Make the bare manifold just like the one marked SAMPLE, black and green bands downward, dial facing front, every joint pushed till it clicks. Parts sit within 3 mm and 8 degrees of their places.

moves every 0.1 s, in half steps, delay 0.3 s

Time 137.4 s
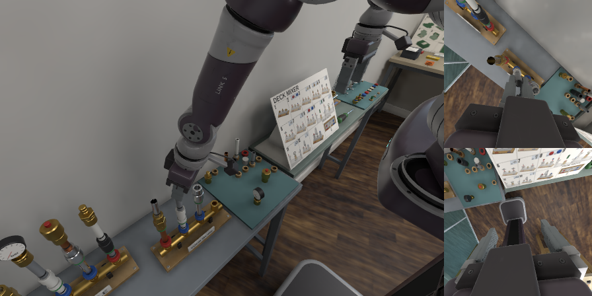C541 R591577410499600500572500569094e629467386 L473615339471595508528501596014e524500324

hold
hold
L502508499
L502500499
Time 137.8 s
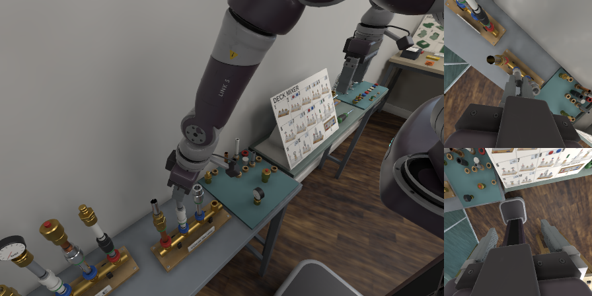C541 R592577410499600500572501569094e629467386 L473615339470595508528501596014e524501324

L502494499
L502492499
L503492501
hold
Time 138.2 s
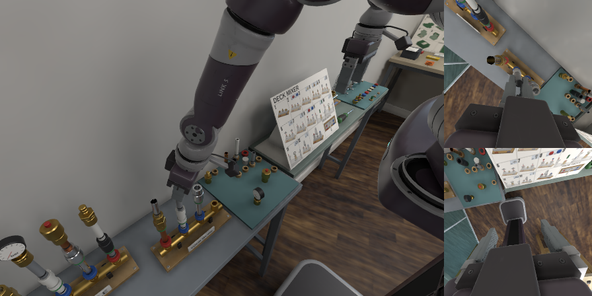C541 R591577410499600500572500569094e629467386 L473615339470595508528500596014e524500324

hold
hold
L503492501500500500513
hold
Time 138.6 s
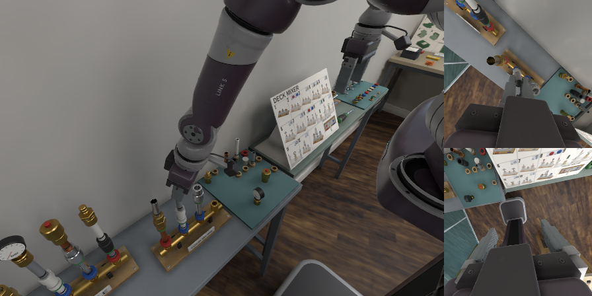C541 R591577410499600500572500569094e629467385 L473615339471595508528500596014e524500324

L504492499
hold
L503494498
L502474499
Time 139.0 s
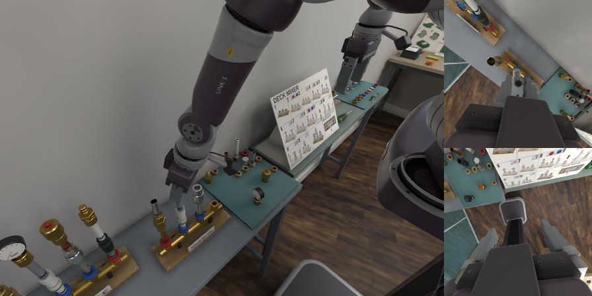C541 R591577410499600500572500569094e629467386 L473614339471595508528500596027e524500324

L504450507
L519450536500504500500
L533462569499510498500
L543488591499516498500
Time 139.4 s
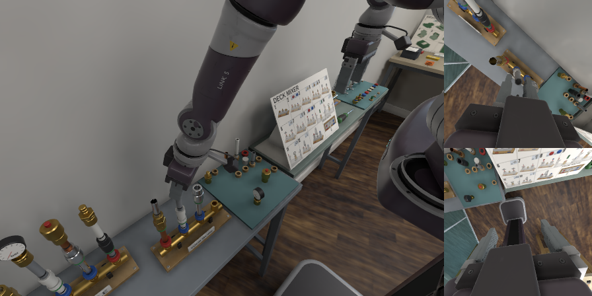C541 R591577410499600500572500569094e629467386 L473612339471595508528500596027e525498324

L545508605499518498503
L546522606499518496500
L547528608499520496500
L547534605501520497500
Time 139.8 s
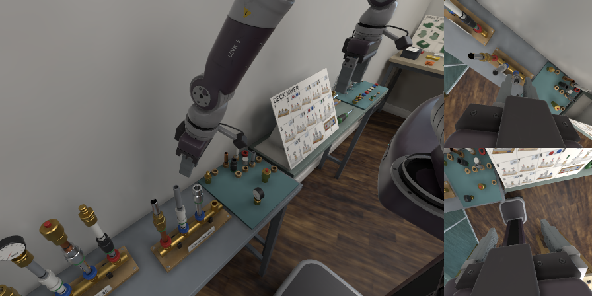C541 R591577410499600500572500569094e629467386 L479605353472595510535501594028e531493329

L548536602501520497500
L549540600501520497500
L546546599501520497500
L545552597501520497500
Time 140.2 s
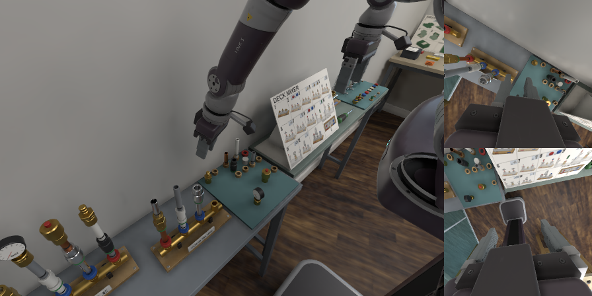C541 R591577410499600500572500569094e629467386 L487612375476596512547501588030e534498342

L543556594501520497500
L542564590501520497500
L538570583502518499500
L532576570502518499500
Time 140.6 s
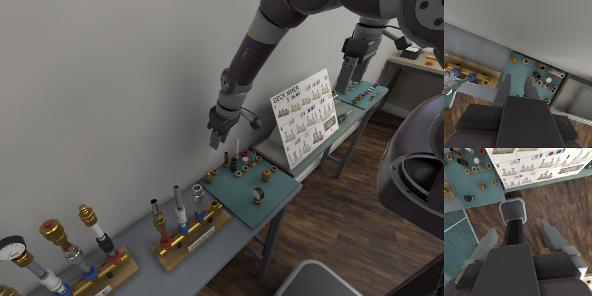C541 R591577410499600500572500569094e629467385 L496621396479597514559501581030e536508355

L526580555502516499500
L518570531502512499500
L509554513502508499500
L502528503
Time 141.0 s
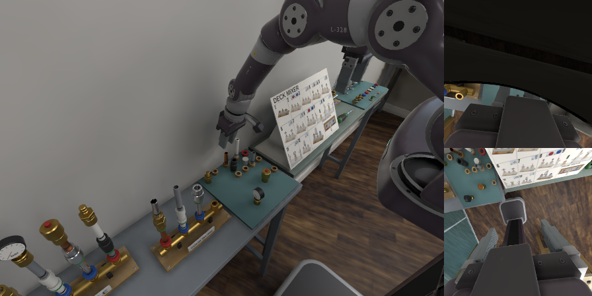C541 R591577410499600500572500569094e629467385 L502634411482597515568501574030e539524366

hold
hold
hold
hold
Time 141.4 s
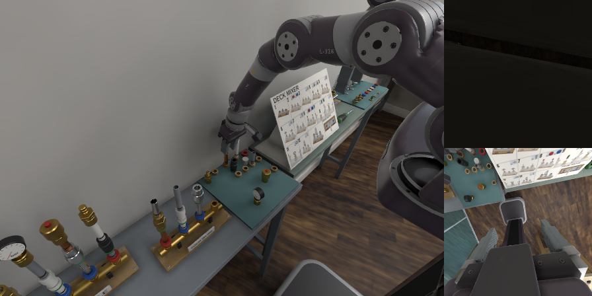C541 R591577410499600500572500569094e630467385 L504646416484597517572500569030e539536370

hold
hold
hold
L501500497
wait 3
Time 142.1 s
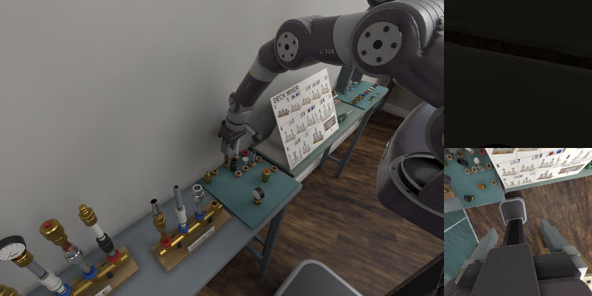C541 R591577410499600500572500569094e629467385 L504646416484597517572500569030e539536370

L501514497
L501532497
L501542497
L499542498
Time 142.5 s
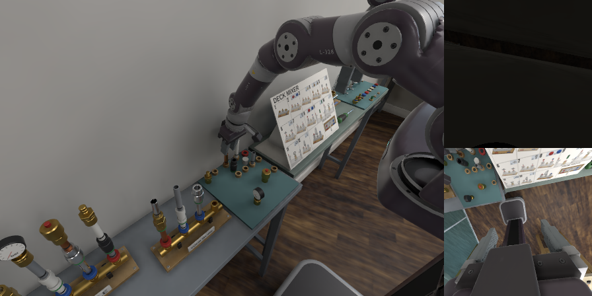C541 R591577410499600500572500569094e629467385 L504646415484597517572500569030e539536369

L499534498
L501522497
L502508499
hold
